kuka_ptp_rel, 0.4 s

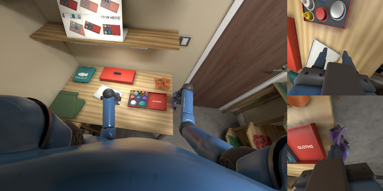R joints 6 19 73 11 -94 -5, 552 -221 50, 0 19 -98, 0 -98 -19, 3. L joints 13 -4 112 3 -93 -102, 454 287 101, 26 0 -97, -97 0 -26, 51. Torso joints 756. Base. Camera 97 9 866, 50 7 -86, 14 -99 0

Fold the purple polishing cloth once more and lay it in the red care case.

R: PTP_REL {A1 -7.30, A2 -0.39, A3 0.79, A4 -8.89, A5 0.54, A6 6.83}
R: GRIP(0.1)
